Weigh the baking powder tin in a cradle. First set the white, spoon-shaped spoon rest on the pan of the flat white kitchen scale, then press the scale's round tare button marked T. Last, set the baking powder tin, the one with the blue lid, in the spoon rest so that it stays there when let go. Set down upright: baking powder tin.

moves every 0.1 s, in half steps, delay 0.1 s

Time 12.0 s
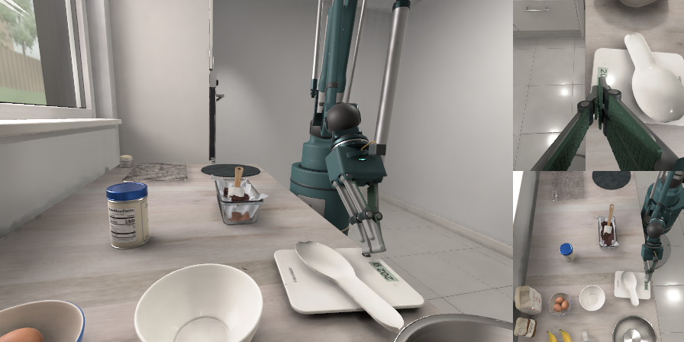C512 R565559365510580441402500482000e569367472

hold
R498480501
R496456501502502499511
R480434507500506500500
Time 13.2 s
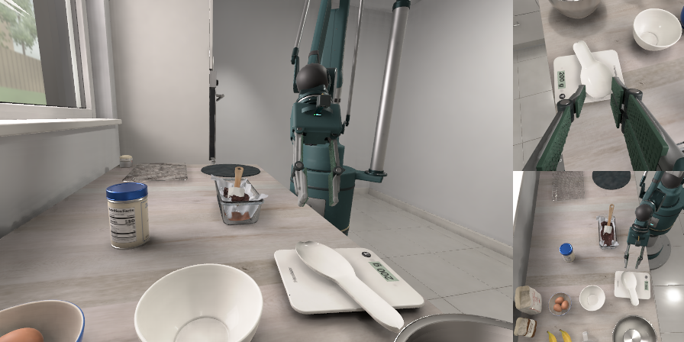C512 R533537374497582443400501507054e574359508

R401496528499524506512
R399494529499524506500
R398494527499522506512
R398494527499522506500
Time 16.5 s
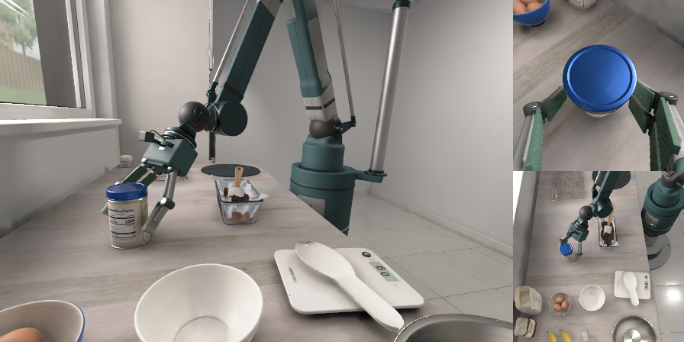C512 R434559382466577445415500552120e523377475

hold
R500500500500500500460
R500500500500500500463
hold
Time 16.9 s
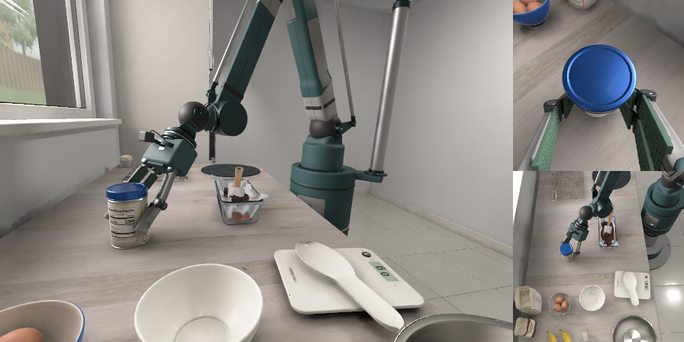C512 R434559382467577445415500552081e523377475

hold
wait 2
R500478500
R500454500500498500500
R503430500500494500500
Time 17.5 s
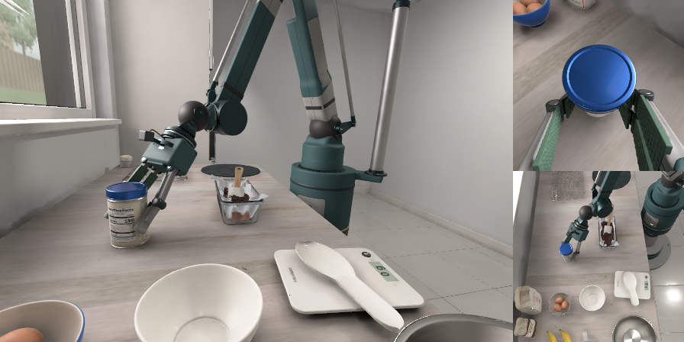C512 R434559382466577445415500552076e524376476

R510418497500490500500
R541426491498486501500
R571446481497484502500
R591470478497484502500
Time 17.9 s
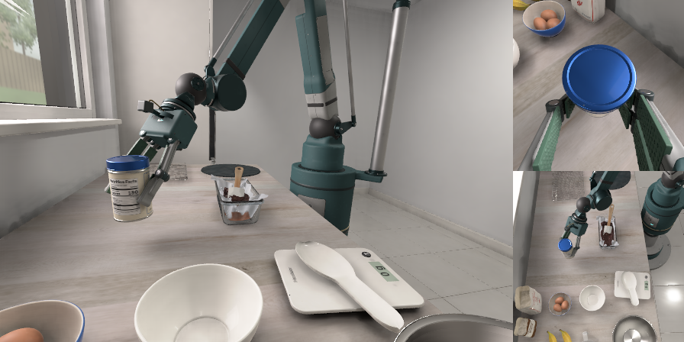C512 R436543381471579446412500547076e538368487

R600488477497484500500
R601498474499486498500
R602500475500486497500
R602500475500484497500
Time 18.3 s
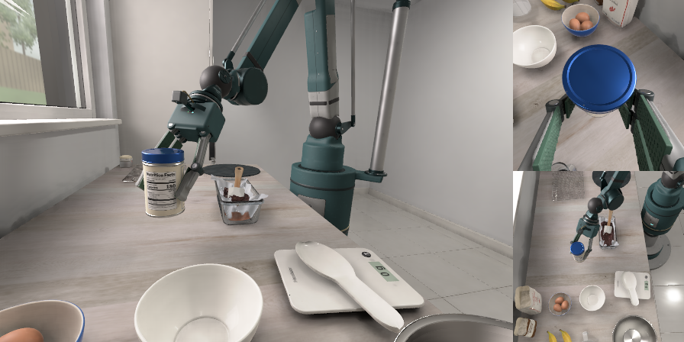C512 R459537376476578442407499536076e549365491

R603500477498484497500
R602500475498484497500
R602498475498484497500
R602498475499484496500
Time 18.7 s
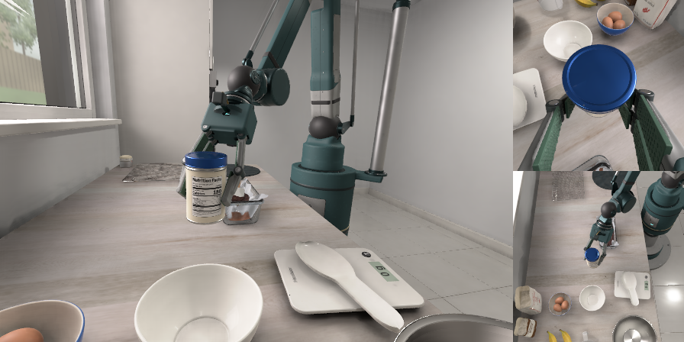C512 R482538370482578440404498527076e556363493

R602500475498484497500
R603500474498484497500
R603500477498484497500
R603500477498484497500
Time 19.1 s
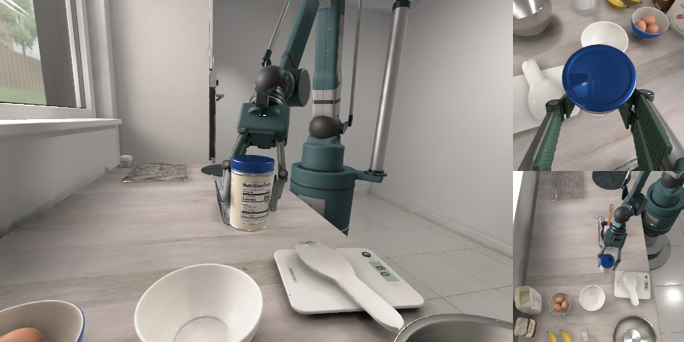C512 R504538365488578439401498517076e563362494

R602502475496484495500
R600510477496484495500
R593520477496484495500
R574526482498486497500
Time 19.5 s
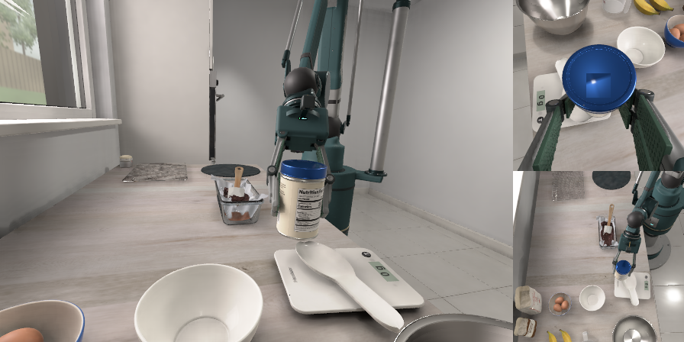C512 R527539360495577437400498507076e567362493

R550526487499490496500
R526516495499494496500
R509506498
hold
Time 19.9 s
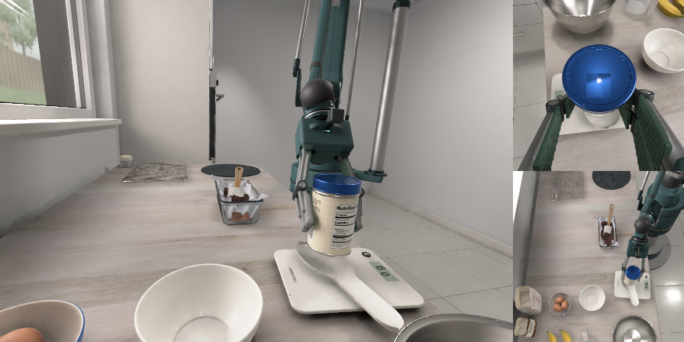C512 R539544357500576435400499500076e567363486

hold
R500516500
R500534500
R499536498
